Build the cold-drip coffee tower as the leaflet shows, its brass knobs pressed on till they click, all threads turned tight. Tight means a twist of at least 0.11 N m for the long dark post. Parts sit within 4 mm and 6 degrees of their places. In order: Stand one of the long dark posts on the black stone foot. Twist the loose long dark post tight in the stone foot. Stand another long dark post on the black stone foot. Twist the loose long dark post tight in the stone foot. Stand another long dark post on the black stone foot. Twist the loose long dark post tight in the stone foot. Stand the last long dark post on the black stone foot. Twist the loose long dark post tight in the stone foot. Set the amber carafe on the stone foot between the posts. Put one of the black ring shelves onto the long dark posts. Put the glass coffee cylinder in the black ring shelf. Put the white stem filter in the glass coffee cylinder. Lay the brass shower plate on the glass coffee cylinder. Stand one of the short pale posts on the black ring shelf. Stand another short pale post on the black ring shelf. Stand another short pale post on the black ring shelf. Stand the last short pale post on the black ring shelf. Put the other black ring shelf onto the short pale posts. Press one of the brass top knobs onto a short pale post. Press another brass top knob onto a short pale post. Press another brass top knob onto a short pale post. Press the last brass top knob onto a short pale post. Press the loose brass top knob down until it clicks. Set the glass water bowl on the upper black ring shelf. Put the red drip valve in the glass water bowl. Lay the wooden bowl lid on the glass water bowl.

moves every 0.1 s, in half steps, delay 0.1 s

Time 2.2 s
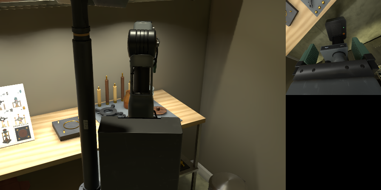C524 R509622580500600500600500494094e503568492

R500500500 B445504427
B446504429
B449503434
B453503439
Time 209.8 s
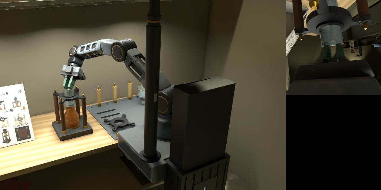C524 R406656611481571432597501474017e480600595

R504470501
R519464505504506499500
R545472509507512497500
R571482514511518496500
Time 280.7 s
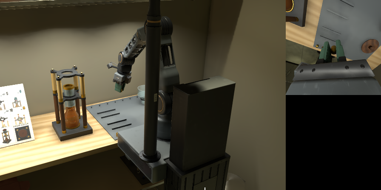C524 R464665637477596513547499588017e518570573

R406424483
R405426485500498502500
R405426485500498502500
R406424483
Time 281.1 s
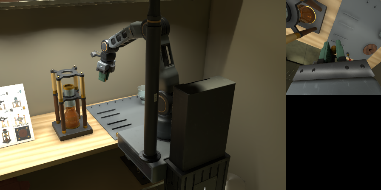C524 R443648632476596512545500589017e513571572

R406424483500498500500
R406426483500496500500
R404430482
R400436482500498502500
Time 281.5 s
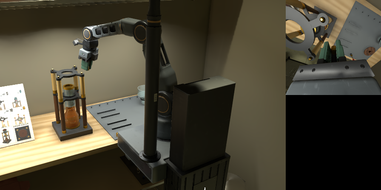C524 R425633628477597512543500590017e507573574

R392450480500498502500
R386468479500496502500
R386494479
R392514480
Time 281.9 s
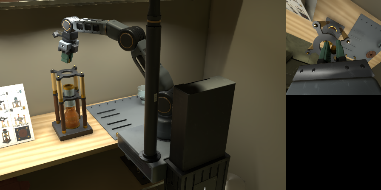C524 R401624623476597511542500591017e490582578

R417524485500498502500
R445524491
R474512498
hold
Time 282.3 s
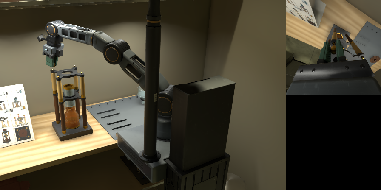C524 R385629620476596510541501591017e473600581

hold
hold
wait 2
R500502500
R498506502
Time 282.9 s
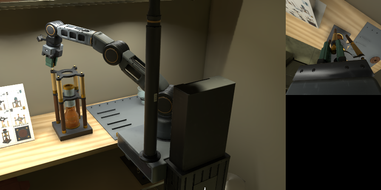C524 R385629620475596510541501591017e473600582

R497508504
R497510504
R500510502
R502510500
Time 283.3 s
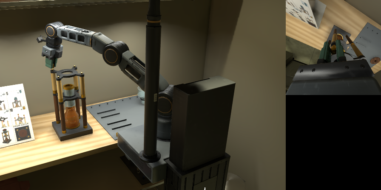C524 R384631621475596510541501591017e472600582

R502510500
R500510500
R500512500
R500512500
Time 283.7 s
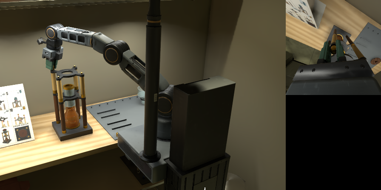C524 R384633621475596510541501591017e473599582

R500514500
R500518500
R500524502
R498528502
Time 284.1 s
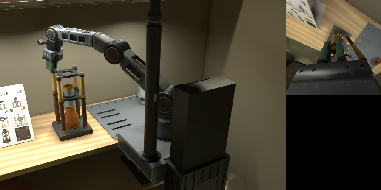C524 R385633620474596511541501591017e474598581

R498532502
R498532502
R498538502
R497542504
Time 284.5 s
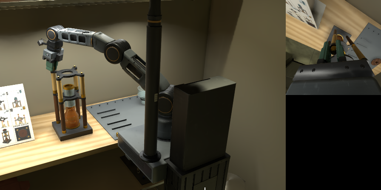C524 R385634620474596511541501591017e474598581

R497544504
hold
hold
R495502503500500500500
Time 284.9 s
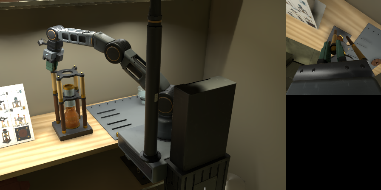C524 R385634620474596511541501591017e474598581

hold
R498502502
hold
hold
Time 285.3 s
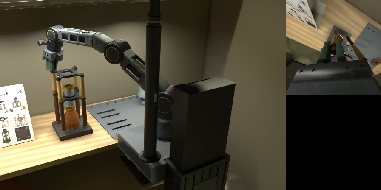C524 R385634620474596511541501591017e474598581

hold
hold
R500500500
hold
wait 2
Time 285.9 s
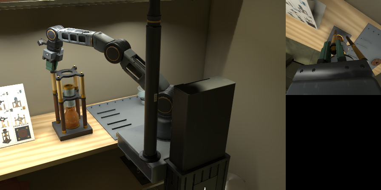C524 R385633620474596511541501591017e474598581

hold
hold
R500502502500500500516
hold
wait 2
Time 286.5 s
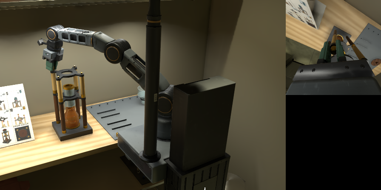C524 R385634621474596511541501591024e474598581

hold
hold
hold
R500496500498500498500
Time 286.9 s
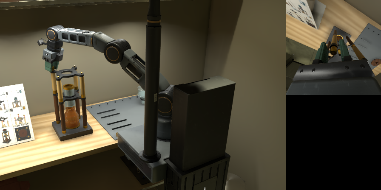C524 R385634621474596511541501591033e474598581

R502492500499500496500
R516488499501498496500
R541482495498496498500
R577478490497494495500
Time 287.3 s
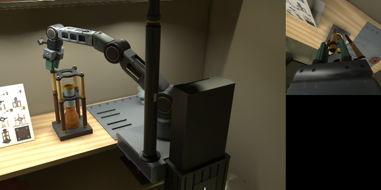C524 R387632620476597510540500592033e474598581

R604482486497492491500
R620488485497492491500
R626498484496490489500
R626514484496490489500
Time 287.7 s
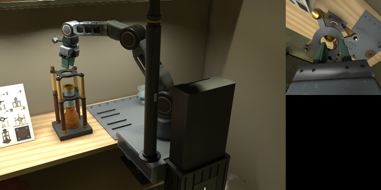C524 R414629617482598506533500594033e497577574

R620530485496490489500
R616546486496490487500
R609560487498490488500
R601574488498490488500
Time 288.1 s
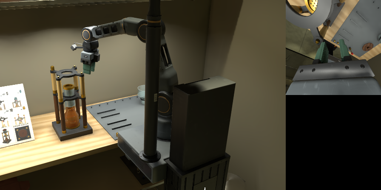C524 R439639615489599503526500597033e514570567

R593584489496490489500
R584592491496490489500
R578598492498490488500
R572602491500492488500
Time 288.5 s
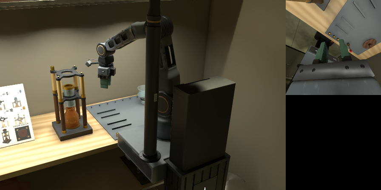C524 R459659613497600500518500598033e518569566

R566604491500492490500
R564606492498490489500
R562606494498490489500
R562606494500490490500
